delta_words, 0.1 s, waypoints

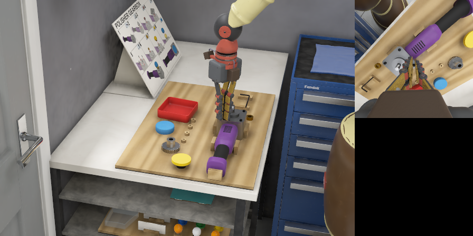R 158 847 1601, 0 100 0, -79 0 -61, 6. Base. Camera 943, 1 48 88, 100 -2 0

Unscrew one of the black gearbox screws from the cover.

R right 2 cw 1 open 8 B500500500
